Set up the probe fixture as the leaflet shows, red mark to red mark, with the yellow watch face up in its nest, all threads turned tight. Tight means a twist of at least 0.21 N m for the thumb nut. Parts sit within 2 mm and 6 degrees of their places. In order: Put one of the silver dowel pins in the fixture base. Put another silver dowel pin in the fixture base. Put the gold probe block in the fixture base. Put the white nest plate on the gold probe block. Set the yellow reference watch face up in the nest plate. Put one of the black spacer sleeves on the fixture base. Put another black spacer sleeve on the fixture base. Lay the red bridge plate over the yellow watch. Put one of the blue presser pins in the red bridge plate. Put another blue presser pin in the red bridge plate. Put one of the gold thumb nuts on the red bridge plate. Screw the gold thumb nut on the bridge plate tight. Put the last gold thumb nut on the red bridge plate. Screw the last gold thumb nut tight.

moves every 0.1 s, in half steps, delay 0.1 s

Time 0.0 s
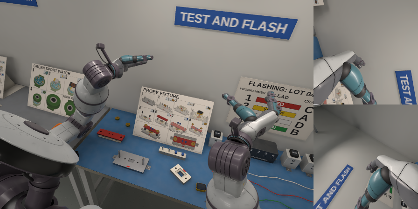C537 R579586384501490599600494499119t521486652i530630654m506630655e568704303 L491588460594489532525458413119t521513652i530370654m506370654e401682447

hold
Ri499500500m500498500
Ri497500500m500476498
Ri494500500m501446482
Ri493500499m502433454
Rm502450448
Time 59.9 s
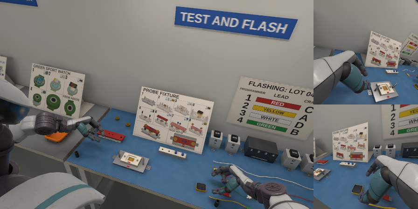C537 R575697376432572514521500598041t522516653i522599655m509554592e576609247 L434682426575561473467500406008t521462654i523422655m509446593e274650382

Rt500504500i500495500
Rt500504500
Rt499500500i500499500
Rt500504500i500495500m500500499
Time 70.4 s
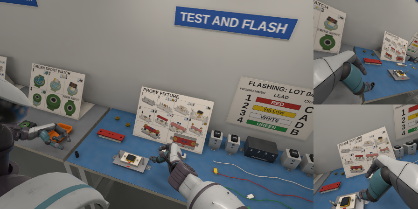C537 R508681401437563545558500581029t522524653i522592655m508554592e576622254 L388693423575561475468500405017t521468654i523416655m509446593e254603364

R533502491502508501500
hold
hold
hold
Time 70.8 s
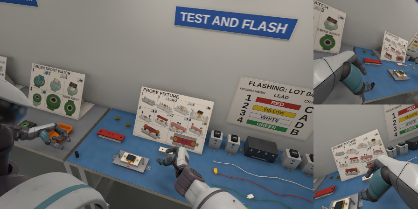C537 R516681398439561550563500577029t522524653i522592655m508554592e575620248 L388693423575561475468500405017t521468654i523416655m509446593e254603364

L510510498
L520522494
L527528495498500499500
L527528495
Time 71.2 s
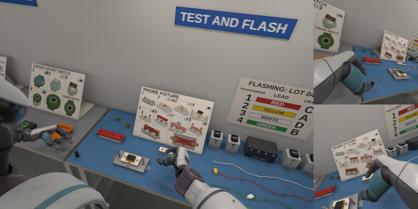C537 R516681398439562550563500577029t522524653i522592655m508554592e575620248 L391696422575561475468500405017t521468654i523416655m509446593e254608363

R500500500 L525528494e509548504
L526528492e506546501
L529528489500500500500e510554498
L531526490e510558493
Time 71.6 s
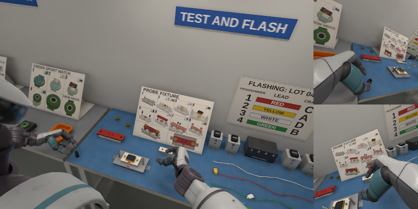C537 R516681398439562550563500577029t522524653i522592655m508554592e575620248 L395701421575561474468499405017t521468654i523416655m509446593e255618364

L523522493e510548493
L515516496e509534495
L508508497e503516497
Le503506499
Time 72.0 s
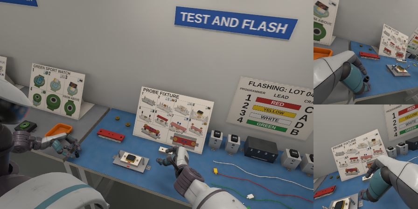C537 R516681398439562550563500577029t522524653i522592655m508554592e575620248 L401706419575561474468499405017t521468654i523416655m509446593e257628363

hold
hold
Lt500494500i500502500
Lt501492500i501505500
hold
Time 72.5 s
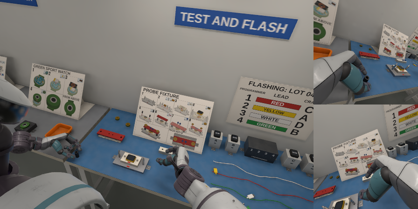C537 R516681398439562550563500577029t522524653i522592655m508554592e575620248 L401706419575561474468499405016t521468654i523416655m509446593e257629363

Lt500494499i500505500
Lt500495499i500505500
hold
Lt500501500i500501500
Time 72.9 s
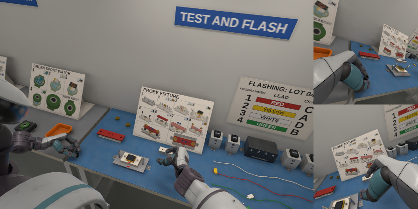C537 R516681398439562550563500577029t522524653i522592655m508554592e575620248 L401706419575561474468499405005t521459653i523422655m509446593e257629363

Lt500497499i500504499m500500498
L500492500i501504499m500501496
L500472500t501495499i501505499
L512456499500502500500m500500496
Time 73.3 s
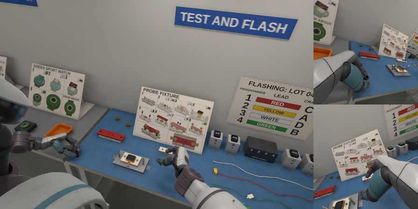C537 R516681398439562550563500577029t522524653i522592655m508554592e575620248 L401705419575561474468499405004t521459653i524423655m509446591e257628363

L536456499500506500500m500500496
L557466500500508500500m500500496
L561474501500508500500m500500496
L555480501502508501500
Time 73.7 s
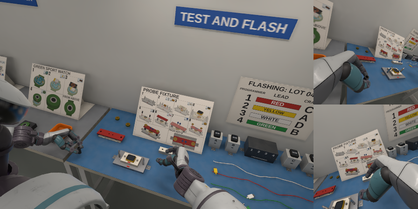C537 R516681398439562550563500577029t522524653i522592655m508554592e575620248 L407697419574561472465499406003t521458653i524424655m509446586e259626368

L550484501502506501500
L550486501500506500500e524540529
L553484500500506500500e528552521
L556484502500506500500e532564517
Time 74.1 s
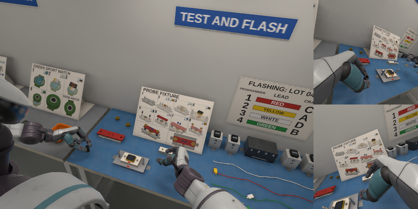C537 R516681398439562550563500577029t522524653i522592655m508554592e575620248 L417694419573561469461500408003t521458653i524424655m509446584e264632376

L559484501500508500500e537574515
L562484500500508500500e544588509
L575478499500510500500e564616505
L592472500500512500500e589630512
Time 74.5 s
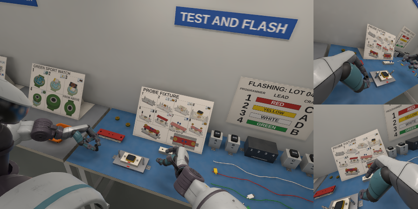C537 R516681398439562550563500577029t522524653i522592655m508554592e575620248 L431691418570562464455499411003t521458653i524424655m509446583e271648379

L604472499500514500500e604616532
L605472502500512500500e605588548
L581490502502510501500
L547508502
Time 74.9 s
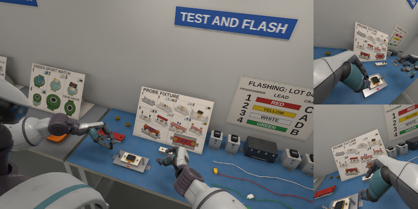C537 R516681398439562550563500577029t522524653i522592655m508554592e575620248 L448686418567561459448499415003t521458653i524424655m509446583e292671385

L518514499501502498500
L504508500
L500502500
hold
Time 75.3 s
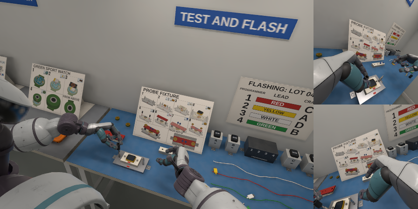C537 R516681398439562550563500577029t522524653i522592655m508554592e575620248 L458687418566562456445500417003t521458653i524424655m509446583e298676388

hold
hold
hold
L499506497508500497500
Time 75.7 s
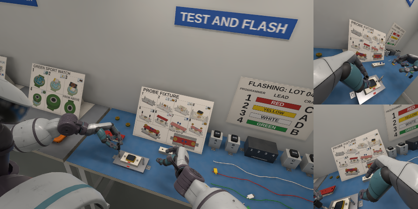C537 R516681398439562550563500577029t522524653i522592655m508554592e575620248 L458687418566562457445500417003t521458653i524424655m509446583e298676388

L499510497515500496500
L499512497511500496500
L500508500
L500508500
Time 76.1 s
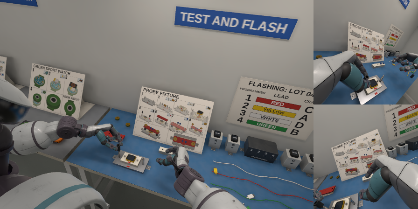C537 R516681398439562550563500577029t522524653i522592655m508554592e575620248 L458688417567563461445507417003t521458653i524424655m509446583e297677385

L500508500
L500512500
L500516500
L500522500
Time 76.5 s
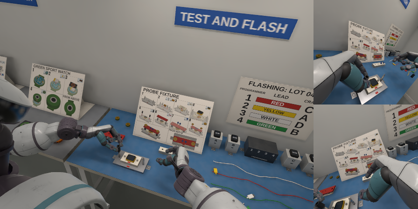C537 R516681398439562550563500577029t522524653i522592655m508554592e575620248 L458690418567563461445507417003t521458653i524424655m509446583e297677384

L500528500
L500536500
L500542500
L500540500
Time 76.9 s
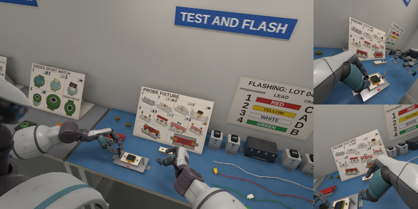C537 R516681398439562550563500577029t522524653i522592655m508554592e575620248 L458697417567563461445507417003t522458653i524424655m509446583e297679383

L502530501t502495499m500499499
L501518498
L500510500
L500506500
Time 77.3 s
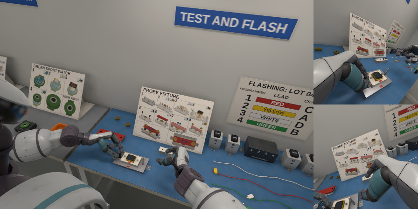C537 R516681398439562550563500577029t522524653i522592655m508554592e575620248 L458702417567563461445507417004t522458653i524424655m509445583e298680381

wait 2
Lt500498499i500502499
Lt500501500i500501500
Li500499500
L500502500t500501500
Lt500501500i500499500
